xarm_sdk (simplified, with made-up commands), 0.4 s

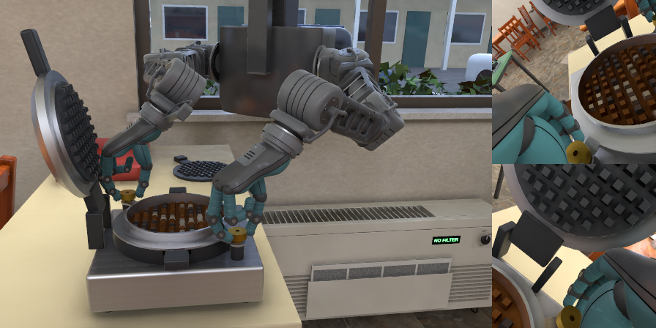R 696 14 967, 1 0 -100, 65 -76 0, 25, tips 15 26 124, 24 65 126, 6 66 126, -10 40 66. L 739 271 968, 0 0 -100, -77 63 0, 23, tips 15 -28 124, 24 -66 126, 6 -66 126, -10 -40 65. Base. Camera 1285 557 1261, -85 -43 -29, -45 89 2
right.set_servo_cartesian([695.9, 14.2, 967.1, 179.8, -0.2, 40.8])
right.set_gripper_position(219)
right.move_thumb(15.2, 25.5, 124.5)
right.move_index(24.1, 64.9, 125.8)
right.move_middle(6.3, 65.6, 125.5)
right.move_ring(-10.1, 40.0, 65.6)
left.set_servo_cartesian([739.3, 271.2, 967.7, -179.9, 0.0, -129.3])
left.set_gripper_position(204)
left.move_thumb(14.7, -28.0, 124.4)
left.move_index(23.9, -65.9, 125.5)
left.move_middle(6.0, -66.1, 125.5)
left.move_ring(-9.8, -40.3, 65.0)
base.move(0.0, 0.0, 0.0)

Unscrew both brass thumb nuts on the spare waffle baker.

right.set_servo_cartesian([695.8, 14.7, 966.6, 179.6, -0.1, 70.2])
right.set_gripper_position(68)
right.move_thumb(16.4, 44.3, 119.1)
right.move_index(22.6, 57.3, 123.3)
right.move_middle(5.8, 56.7, 122.0)
right.move_ring(-10.1, 40.4, 60.6)
left.set_servo_cartesian([740.3, 271.6, 967.7, -179.9, 0.2, -99.8])
left.set_gripper_position(62)
left.move_thumb(17.6, -51.4, 116.5)
left.move_index(21.8, -54.3, 121.5)
left.move_middle(6.0, -54.5, 120.5)
left.move_ring(-9.8, -40.3, 60.9)
base.move(-0.1, 0.1, 0.0)
